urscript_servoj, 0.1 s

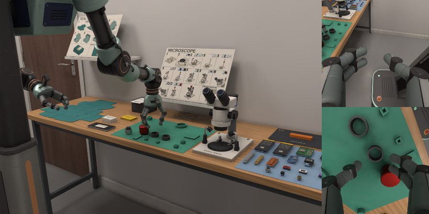R joints 24 -7 53 -7 -77 -139, 533 -170 65, 0 -1 -100, -80 61 -1, 50, tips 0 -34 146, 12 34 147, -12 33 147. L joints -36 16 115 77 -79 -7, 220 96 205, 0 -89 -46, -100 0 0, 30, tips 0 24 145, 12 -23 146, -12 -23 146. Torso joints 908. Base. Camera -648 -882 532, 84 48 -27, 49 -87 -3
servoj([0.4246, -0.1191, 0.9233, -0.1141, -1.3472, -2.4176]) # right
rq_move(153) # right
set_thumb([0.000, -0.034, 0.146]) # right
set_index([0.012, 0.034, 0.147]) # right
set_middle([-0.012, 0.033, 0.147]) # right
servoj([-0.6222, 0.2819, 2.0074, 1.3401, -1.3747, -0.1289]) # left
rq_move(195) # left
set_thumb([0.000, 0.024, 0.145]) # left
set_index([0.012, -0.023, 0.146]) # left
set_middle([-0.012, -0.023, 0.146]) # left
set_torso([0.908])
set_base([0.000, 0.000, 0.0000])

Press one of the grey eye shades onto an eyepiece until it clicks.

servoj([0.4263, -0.1220, 0.9202, -0.1177, -1.3463, -2.4152]) # right
set_index([0.012, 0.033, 0.147]) # right
servoj([-0.6212, 0.2893, 2.0035, 1.3483, -1.3714, -0.1308]) # left
rq_move(194) # left
set_index([0.012, -0.023, 0.147]) # left
set_middle([-0.012, -0.023, 0.147]) # left
set_base([-0.001, -0.002, 0.0001])
